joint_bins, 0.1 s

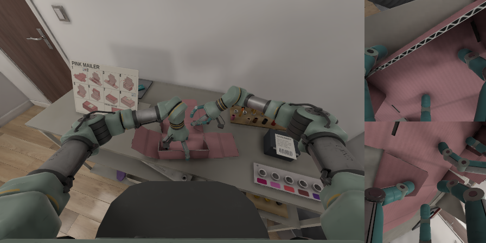R joints 72 29 -90 64 -71 64 87, 587 -65 64, -1 72 -69, -1 69 72, 43, tips 0 -29 146, 26 15 147, -26 15 147. L joints 65 15 -82 91 -142 109 128, 455 11 21, -10 -7 -99, 0 100 -7, 117, tips 0 65 147, 64 -35 145, -54 -30 147. Torso joints 384. Base. Head 0 49. Camera 100 -1 616, 66 0 -75, 0 -100 0

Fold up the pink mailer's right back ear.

128 127 127 127 127 128 128 84 128 128 128 128 128 128 128 128 128 128 128 128 128 128 128 128 215 128 128 128 128 128 128 128 128 128 128 128 128 128 128 128
